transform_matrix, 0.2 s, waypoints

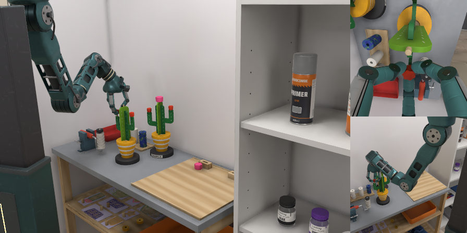R 521 -29 224, 9 -1 -100, -58 81 -6, 13, tips 0 -13 152, 12 7 152, -15 9 152. Base. Camera -993 -877 724, 89 34 -30, 35 -94 -3
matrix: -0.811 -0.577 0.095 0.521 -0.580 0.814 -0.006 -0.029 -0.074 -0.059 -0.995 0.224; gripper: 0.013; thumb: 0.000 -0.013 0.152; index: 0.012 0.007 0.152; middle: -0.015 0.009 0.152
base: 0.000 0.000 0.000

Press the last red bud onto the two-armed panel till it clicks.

matrix: -0.811 -0.577 0.092 0.521 -0.580 0.814 -0.010 -0.029 -0.069 -0.061 -0.996 0.218; gripper: 0.000; thumb: -0.001 0.006 0.140; index: -0.012 -0.004 0.136; middle: 0.011 -0.008 0.133
